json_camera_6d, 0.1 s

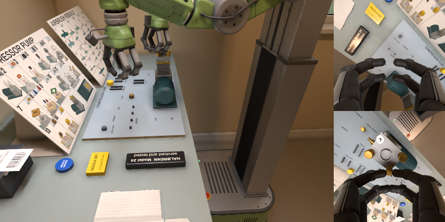R -47 -227 852, -9 88 47, 71 39 -59, 10, tips 18 -12 131, 18 13 131, -18 6 130, -18 -6 130. L -130 -104 653, 0 84 55, -69 -40 61, 15, tips 19 15 131, 18 -16 131, -18 -15 130, -18 15 130. Base. Camera 1278, 0 -84 -55
{"right": {"position": [-0.047, -0.227, 0.852], "rotation": [0.703, -0.283, 0.652, 0.705, 0.390, -0.592], "gripper": 0.010, "thumb": [0.018, -0.012, 0.131], "index": [0.018, 0.013, 0.131], "middle": [-0.018, 0.006, 0.130], "ring": [-0.018, -0.006, 0.130]}, "left": {"position": [-0.130, -0.104, 0.653], "rotation": [-0.728, 0.377, -0.572, -0.685, -0.398, 0.610], "gripper": 0.015, "thumb": [0.019, 0.015, 0.131], "index": [0.018, -0.016, 0.131], "middle": [-0.018, -0.015, 0.130], "ring": [-0.018, 0.015, 0.130]}, "base": [0.000, 0.000, 0.000]}

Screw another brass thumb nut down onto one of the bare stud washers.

{"right": {"position": [-0.052, -0.230, 0.859], "rotation": [0.955, -0.049, 0.293, 0.273, 0.530, -0.803], "gripper": 0.000, "thumb": [0.018, -0.007, 0.128], "index": [0.018, 0.003, 0.126], "middle": [-0.018, -0.001, 0.126], "ring": [-0.018, 0.001, 0.126]}, "left": {"position": [-0.130, -0.103, 0.653], "rotation": [-0.728, 0.378, -0.572, -0.685, -0.398, 0.610], "gripper": 0.015, "thumb": [0.019, 0.015, 0.131], "index": [0.018, -0.016, 0.131], "middle": [-0.018, -0.015, 0.130], "ring": [-0.018, 0.015, 0.130]}, "base": [0.000, 0.000, 0.000]}
